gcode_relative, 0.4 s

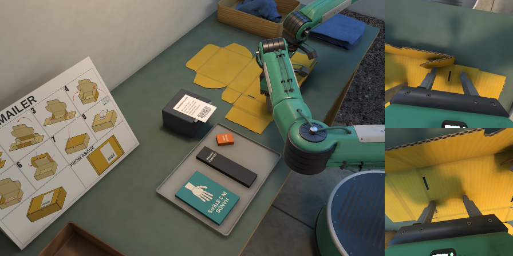R 651 5 16, 13 0 -99, -2 100 0, 70. L 585 165 26, -18 -12 -98, -1 99 -12, 60. Base. Camera 335 1044 838, 37 -56 -74, -82 -57 1

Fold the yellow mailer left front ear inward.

T2 G91 G1 X0.7 Y-1.0 Z-0.5 A0.0 B0.0 C0.0 S60.4
